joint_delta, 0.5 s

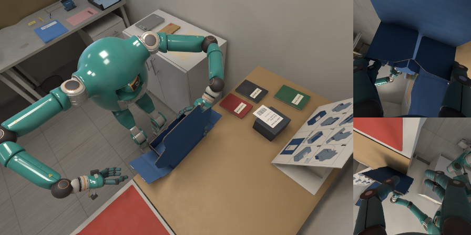R joints 106 106 -102 103 -21 50 -41, 472 -316 855, 18 74 -64, -87 -19 -45, 52, tips 0 -35 146, 12 34 146, -12 34 147. L joints 80 69 -51 99 -58 56 50, 521 91 857, -2 -78 -62, 96 15 -23, 126, tips 0 85 139, 12 -85 140, -12 -74 145. Torso joints 371. Base. Camera 909 -209 1678, -48 28 -83, 67 73 -14

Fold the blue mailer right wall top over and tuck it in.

R467457500567512381476499t500500500i500499500m500500500 L498496496495497501499500t500482508i500531511m500507503 B500500500
